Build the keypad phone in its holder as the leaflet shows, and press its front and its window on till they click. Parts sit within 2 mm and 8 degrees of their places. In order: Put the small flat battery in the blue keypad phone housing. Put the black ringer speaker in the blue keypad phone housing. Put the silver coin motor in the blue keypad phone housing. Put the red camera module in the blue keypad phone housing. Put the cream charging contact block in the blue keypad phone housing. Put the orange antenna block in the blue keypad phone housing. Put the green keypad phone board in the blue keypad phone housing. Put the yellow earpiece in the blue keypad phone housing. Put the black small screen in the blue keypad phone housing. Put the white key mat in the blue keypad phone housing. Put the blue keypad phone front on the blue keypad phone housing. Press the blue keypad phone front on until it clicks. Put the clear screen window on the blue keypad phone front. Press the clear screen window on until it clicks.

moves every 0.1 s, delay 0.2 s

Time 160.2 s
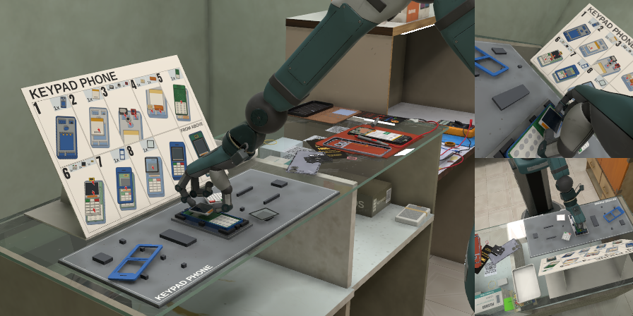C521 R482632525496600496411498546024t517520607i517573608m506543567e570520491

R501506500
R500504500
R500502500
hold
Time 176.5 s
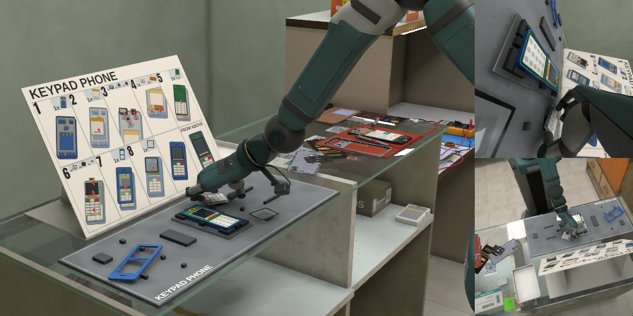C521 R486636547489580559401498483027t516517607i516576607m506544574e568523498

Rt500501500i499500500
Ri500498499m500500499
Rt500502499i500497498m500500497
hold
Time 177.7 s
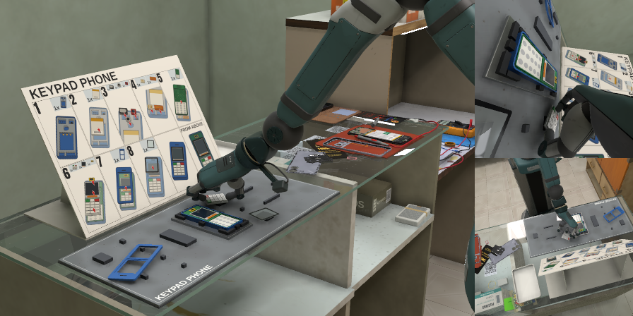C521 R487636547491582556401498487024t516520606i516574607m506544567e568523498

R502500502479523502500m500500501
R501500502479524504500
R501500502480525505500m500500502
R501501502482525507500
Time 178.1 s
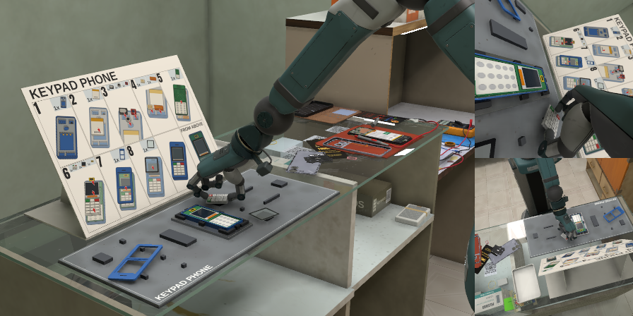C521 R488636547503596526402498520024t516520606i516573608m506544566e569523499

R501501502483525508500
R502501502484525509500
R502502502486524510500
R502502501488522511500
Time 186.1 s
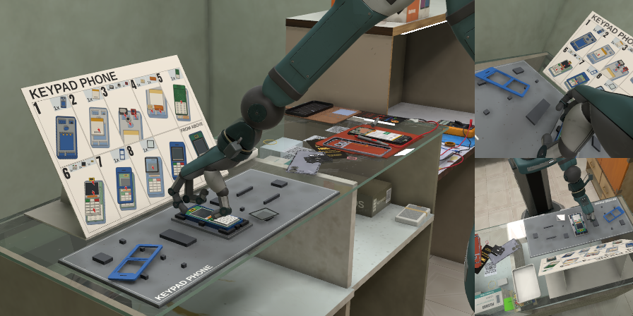C521 R479628506497599484412505548034t516513609i515581611m506543574e572516485

R464503464499492497500
R468504467500493497500
R472505472500493498500
R480504479500495499500
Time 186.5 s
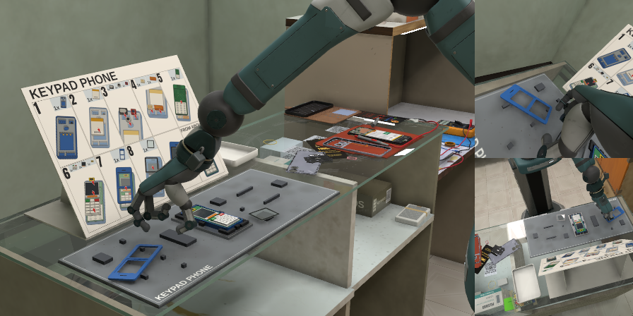C521 R466629493504599484408509537034t516513609i515581611m506543574e562523481

R488503487
R494501493500499500500
hold
hold
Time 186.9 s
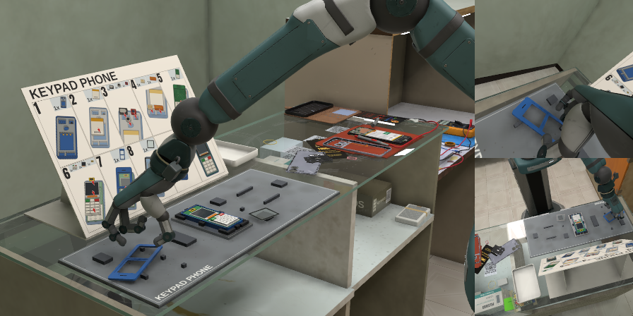C521 R457630484507599485406512531034t516513609i515581611m506543574e556529478

hold
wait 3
R499500498
R498500495
R497500490500499501500
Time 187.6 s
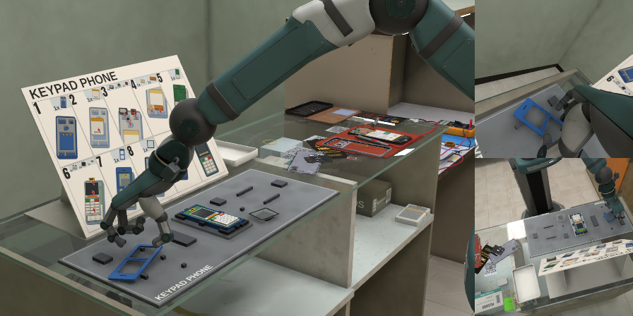C521 R456631484507599485405512530034t516513609i515581611m506543574e555529478

R496500488
R497503490500499501500
R498507494
R499511497
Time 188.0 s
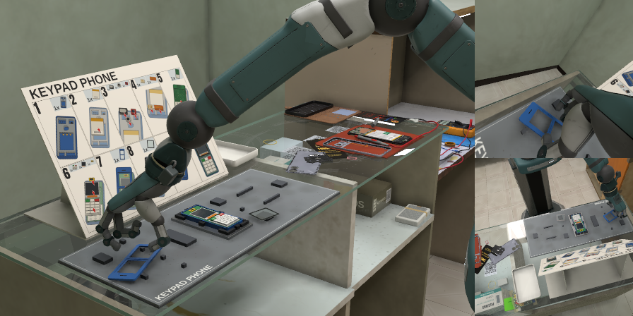C521 R455631480507599484405511529034t516513609i515581611m506543574e555530477

R500512499500500500500
R501511500
R500508500
R500504500
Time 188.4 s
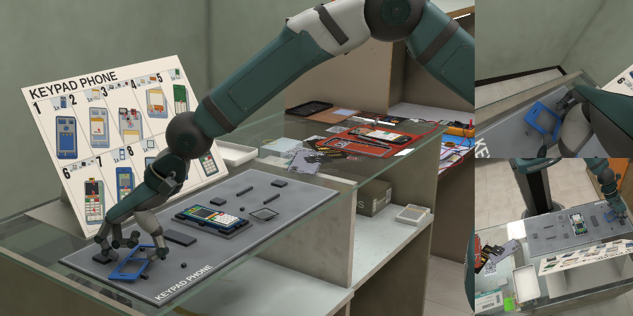C521 R455635479507599484405511528034t516513609i515581611m506543574e553531476

hold
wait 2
R500501500t501506498i501495497
R500502500
R500502500
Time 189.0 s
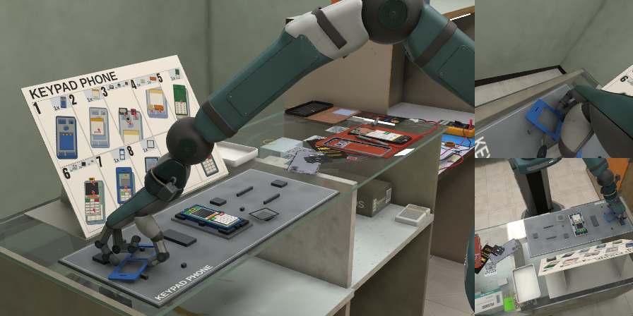C521 R455637479506599484405511528034t516513609i515581611m506543574e552532476

Rt500499500i500501500
Rt499501500i500499500m500500499
Rt499502500i500498500m500500497
Rt500504499i501495499
Rt501505498m500500497
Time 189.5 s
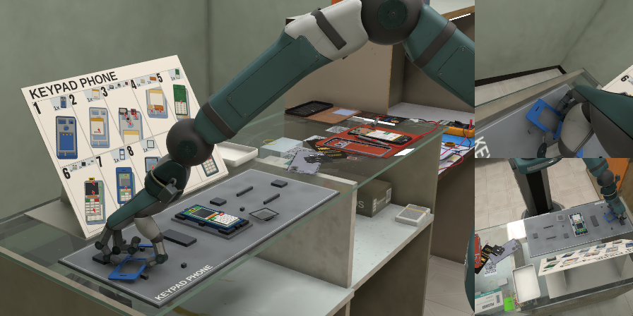C521 R455637479506599484405511528028t516517607i516577608m506543574e552533476

Rm500500497
R500499500m500500497
R500497500m500500497
R500495500m500500497
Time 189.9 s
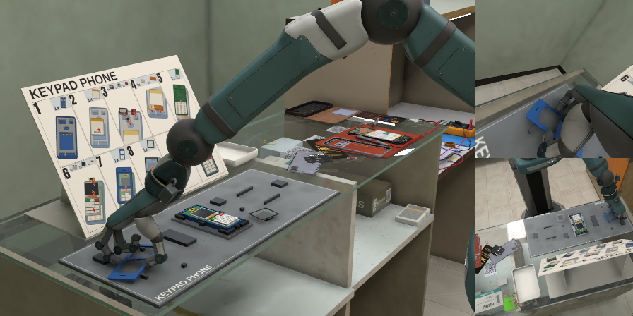C521 R455637479506599484405511528028t517518607i516577608m506544570e552533476

R501492501
R504490504t499503499m500501498
R508489509500502500500
R517489516500503500500
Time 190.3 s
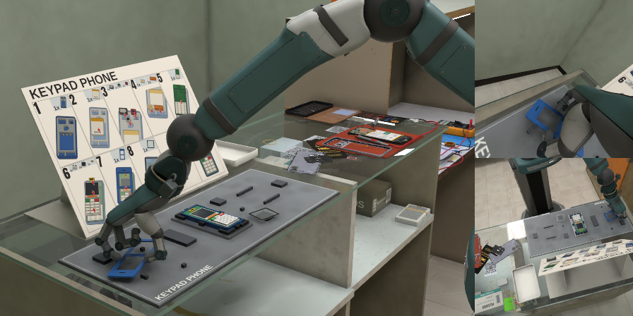C521 R455635479506599484405511529027t517518607i516577608m506544566e553532476

R525489524500504501500
R532490530500506501500
R535491535500507501500
R538494537501508501500
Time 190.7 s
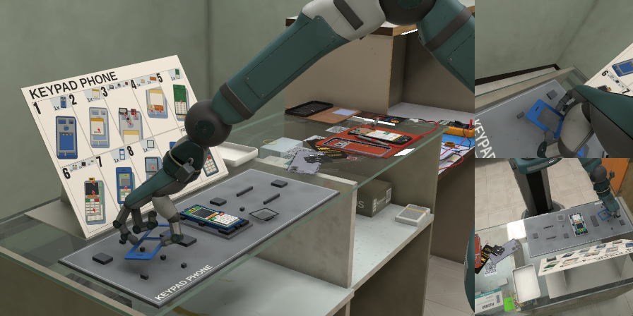C521 R463630486504599484406510533028t517518607i516577608m506545565e559526478

R538497537501508501500
R538499538501508501500
R538500538501509501500
R538500538500509501500
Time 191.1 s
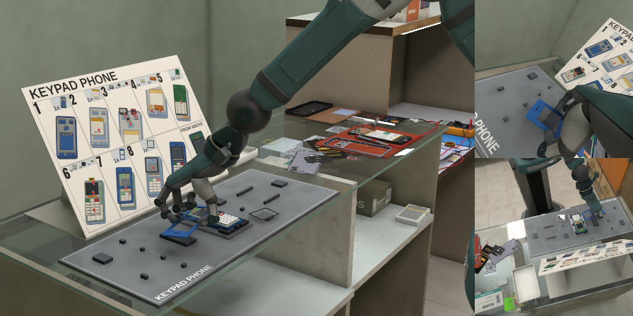C521 R478628501500599484410507544028t517518607i516577608m506545565e569518482

R538500538501510500500
R538500538501510500500
R539500538501510501500
R539499538501511501500
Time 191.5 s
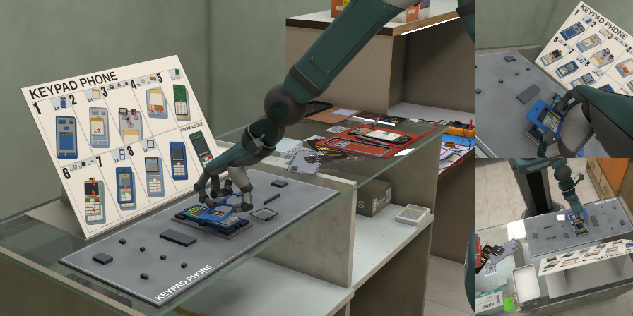C521 R493628516497599485417506556028t517518607i516577608m506545565e578513486

R538499538501511501500
R539500538501511500500
R539500539501511500500
R539500538501512501500
